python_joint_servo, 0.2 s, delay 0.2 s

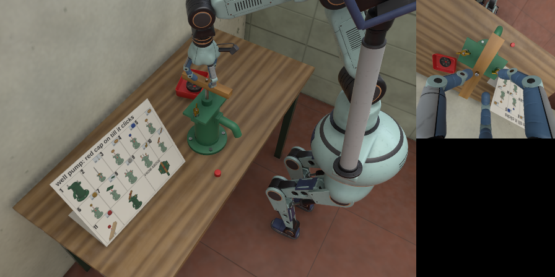R joints -38 13 84 -10 78 -50, 388 270 1081, -1 -8 -100, 0 100 -8, 53, tips 0 -35 147, 30 17 146, -30 18 147. Torso joints 210. Base. Camera -79 982 1897, 32 -50 -80, -84 -54 0
arm.servo_j([-0.662, 0.232, 1.466, -0.169, 1.360, -0.873])
arm.gripper.move(0.053)
arm.move_thumb(0.000, -0.035, 0.147)
arm.move_index(0.030, 0.017, 0.146)
arm.move_middle(-0.030, 0.018, 0.147)
torso.move(0.210)
base.move(0.000, 0.000, 0.000)

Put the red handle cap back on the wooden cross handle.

arm.servo_j([-0.812, 0.230, 1.567, -0.177, 1.278, -0.707])
arm.gripper.move(0.054)
arm.move_thumb(0.000, -0.036, 0.146)
arm.move_index(0.030, 0.018, 0.146)
arm.move_middle(-0.030, 0.017, 0.147)
